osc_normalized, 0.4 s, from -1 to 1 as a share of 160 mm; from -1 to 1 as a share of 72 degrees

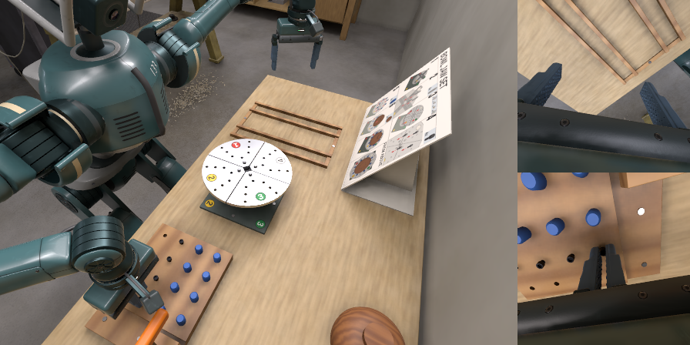R 334 -337 41, 0 0 -100, 0 -100 0, 8. L 380 349 203, 0 1 -100, -84 -54 -1, 106. Base. Camera 592 -429 617, -24 62 -75, 91 40 5

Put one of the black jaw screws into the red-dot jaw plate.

[0.016, 0.125, 0.218, 0.001, 0.000, -0.042, 1.00, 0.000, 0.000, 0.000, 0.000, 0.000, 0.000, -0.93, 0.000, 0.000, 0.000]
